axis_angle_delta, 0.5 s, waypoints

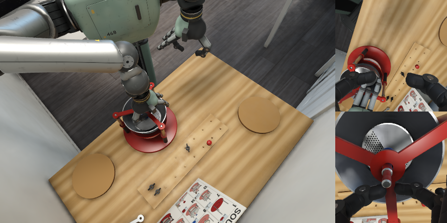R 427 -35 197, -3 1 -100, -38 93 2, 10, tips 0 -16 129, 23 87 141, 0 12 131, -23 77 145. L 345 171 353, 0 0 -100, 71 70 0, 40, tips 0 29 129, 23 -102 129, 0 -28 130, -23 -102 129. Base. Camera 766 -39 873, -42 10 -90, 37 93 -7

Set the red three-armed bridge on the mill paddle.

right position: 0.0 0.0 -0.8; rotation: -0.29 0.95 -0.10 0.1; gripper: 0.0; thumb: 0.0 2.1 -1.4; index: 0.0 0.0 0.0; middle: 0.0 -3.2 -3.0; ring: 0.0 0.0 0.0
left position: 0.0 0.0 0.0; rotation: 0.97 0.24 -0.08 0.1; thumb: 0.0 0.0 -0.1; index: 0.0 0.0 0.1; middle: 0.0 -0.1 0.0; ring: 0.0 0.0 0.0
base: 0.0 0.0 0.0
